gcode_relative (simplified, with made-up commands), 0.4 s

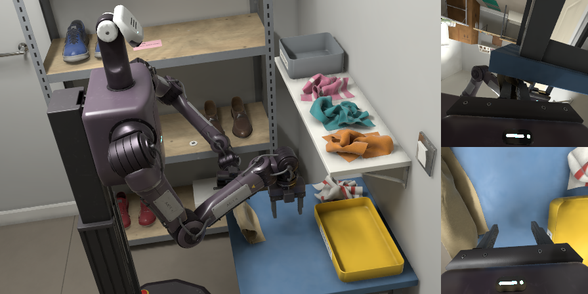R 498 -93 70, 1 0 -100, 100 -1 1, 72. L 349 67 31, -1 -100 0, 99 -1 -17, 12. Base. Camera 240 -1318 1207, 4 82 -57, 99 -12 -9

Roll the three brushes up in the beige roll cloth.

T2 G91 G1 X-5.0 Y0.0 Z0.3 A-0.2 B-8.1 C-0.5 S8.5
